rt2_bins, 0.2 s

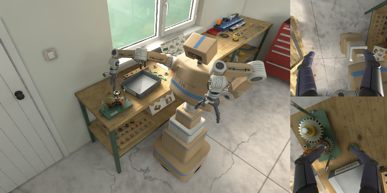R 457 -522 171, 16 -4 -99, -38 -92 -2, 73, tips 0 -47 146, 0 42 147. L 328 281 366, 0 0 -100, 0 -100 0, 126, tips 0 75 146, 0 -74 147. Base. Camera 1094 572 1151, -51 -55 -66, -73 68 0

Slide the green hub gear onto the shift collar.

0 109 111 108 132 138 120 93 128 126 128 128 132 128 128 128 128 128 128 128 0 128 128 128 128 128 128 128 128 128
